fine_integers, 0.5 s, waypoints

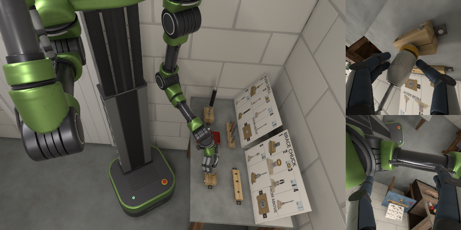R 213 -266 1704, 0 0 -100, 100 0 0, 126, tips 0 -75 146, 12 74 147, -12 74 147. L 438 261 892, 59 -18 -79, -22 90 -38, 53, tips 0 36 145, 12 -35 146, -12 -35 146. Camera 796 -236 2034, -53 34 -78, 49 87 4
21302,-26599,170443,-22200,-22203,16,12610,0,-7484,14559,1151,7362,14675,-1152,7362,14674,43780,26132,89229,-4469,24818,-4038,5345,0,3578,14531,1151,-3462,14619,-1151,-3493,14597

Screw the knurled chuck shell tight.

21289,-26606,170439,-22217,-22189,6,12610,0,-7483,14560,1151,7360,14675,-1152,7360,14675,44016,25938,89380,-17219,17685,1056,5349,0,3509,14509,1152,-3410,14627,-1152,-3502,14590
